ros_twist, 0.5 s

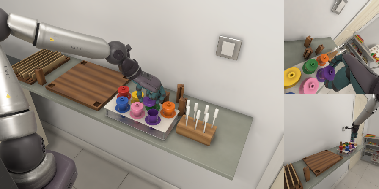R 420 -285 153, 0 0 -100, 19 -98 0, 45, tips 15 15 124, 24 75 125, 6 75 126, -10 43 56, -22 42 51. Base. Camera -289 -422 762, 76 18 -63, 23 -97 -1

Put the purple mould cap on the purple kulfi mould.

twist: {linear: {x: -0.006, y: -0.009, z: -0.030}, angular: {x: 0.00, y: 0.00, z: 0.00}}
gripper: {position: 0.030}
thumb: {thumb_x: 0.000, thumb_y: 0.000, thumb_z: 0.000}
index: {index_x: 0.000, index_y: 0.000, index_z: 0.000}
middle: {middle_x: 0.000, middle_y: 0.000, middle_z: 0.000}
ring: {ring_x: 0.000, ring_y: 0.000, ring_z: 0.000}
little: {little_x: 0.000, little_y: 0.000, little_z: 0.000}
cmd_vel: {linear: {x: 0.000, y: 0.000}, angular: {z: 0.000}}
